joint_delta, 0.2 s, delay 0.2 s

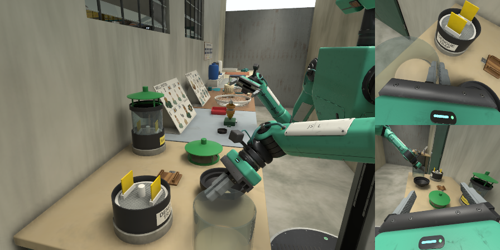R joints 2 30 20 135 -78 70 -57, 438 -223 1112, 42 91 -7, 84 -36 40, 110. L joints 98 71 -121 128 24 -68 -82, 568 389 944, 72 25 -65, 33 -94 0, 7. Torso joints 639. Base. Camera 567 873 1290, 12 -94 -32, -99 -12 -1

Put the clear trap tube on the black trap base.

R500500501500500500500500 L519508512510527490478493 B500500500
